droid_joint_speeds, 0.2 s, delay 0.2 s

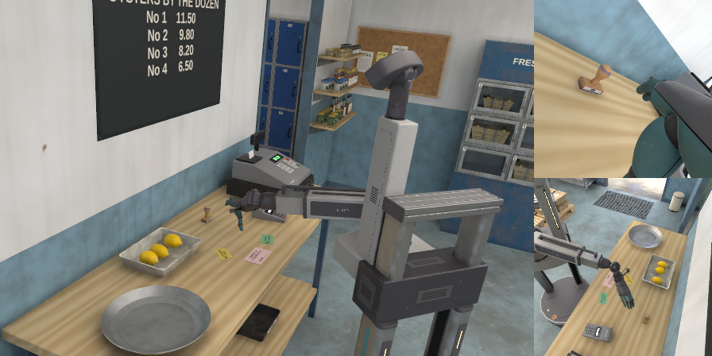R joints -54 82 96 -50 -54 67, 551 482 975, 29 -3 -96, 95 10 29, 93, tips 15 -37 105, 21 131 99, 4 132 103, -12 132 99, -32 124 77. Torso joints 711. Camera -1243 1150 1895, 85 -39 -35, -38 -92 9

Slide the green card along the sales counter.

[-0.11, 0.00, 0.021, 0.43, -0.95, 0.69, 0.00, 0.000, 0.000, 0.000, 0.000, 0.000, 0.000, 0.000, 0.000, 0.000, 0.000, 0.000, 0.000, 0.000, 0.000, 0.000, 0.000]
